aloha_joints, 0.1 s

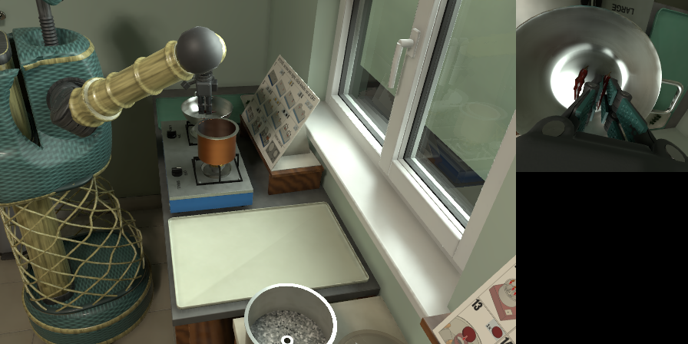R joints 138 43 48 133 -69 -53 98, 544 -104 193, 10 19 -98, 42 88 21, 9. Torso joints 556. Base. Camera -41 -1590 1006, 40 72 -57, 89 -46 5
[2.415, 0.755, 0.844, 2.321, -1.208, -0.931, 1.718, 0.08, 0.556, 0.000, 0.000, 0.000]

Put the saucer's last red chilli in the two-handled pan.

[2.412, 0.756, 0.836, 2.327, -1.220, -0.923, 1.724, 0.06, 0.556, 0.000, 0.000, 0.000]
